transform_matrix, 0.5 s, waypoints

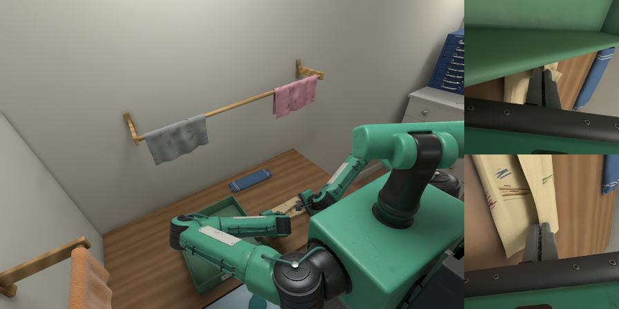R 485 -122 804, 71 1 -70, 70 1 71, 2. L 489 94 804, 71 0 -71, 71 0 71, 2. Base. Camera -105 431 1730, 74 -30 -60, -46 -88 -13
right matrix: -0.011 0.701 0.713 0.485 1.000 0.007 0.007 -0.122 0.000 0.713 -0.701 0.804; gripper: 0.002
left matrix: 0.002 0.706 0.708 0.489 1.000 -0.002 -0.001 0.094 0.001 0.708 -0.706 0.804; gripper: 0.002
base: 0.000 0.000 0.000

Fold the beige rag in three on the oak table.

right matrix: -0.011 0.703 0.711 0.489 1.000 0.007 0.008 -0.122 0.000 0.711 -0.703 0.810; gripper: 0.023
left matrix: 0.002 0.703 0.711 0.492 1.000 0.002 -0.005 0.094 -0.005 0.711 -0.703 0.810; gripper: 0.023
